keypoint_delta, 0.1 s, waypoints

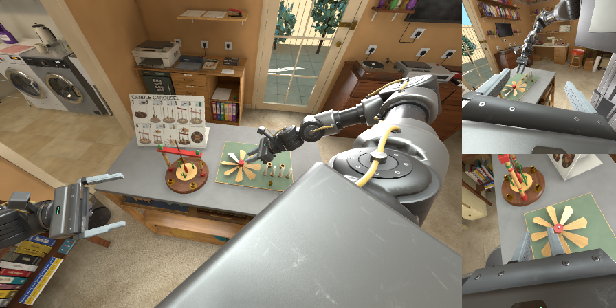R 83 586 475, -66 73 16, 24 0 97, 33. L -281 388 179, 95 7 31, 28 29 -92, 110. Base. Head -39 50. Camera 757, 0 76 64, 100 0 0

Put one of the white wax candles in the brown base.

R571527509505503491501504492 L500500500 B500500500 E501500
